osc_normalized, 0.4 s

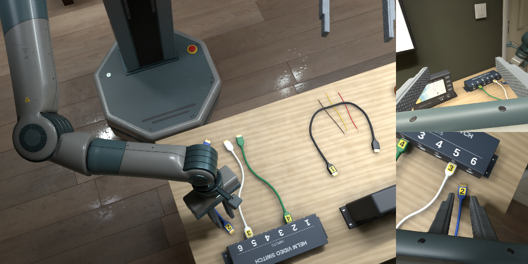R 736 7 51, 38 13 -92, 31 -95 -1, 30. L 483 397 338, 91 -42 -7, -42 -91 1, 128. Camera 821 -101 1049, -31 12 -94, 34 94 1

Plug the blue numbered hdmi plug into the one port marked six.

[0.063, 0.018, -0.150, -0.010, -0.008, 0.015, 0.54, -0.001, 0.000, 0.000, 0.000, 0.000, 0.000, -1.00]
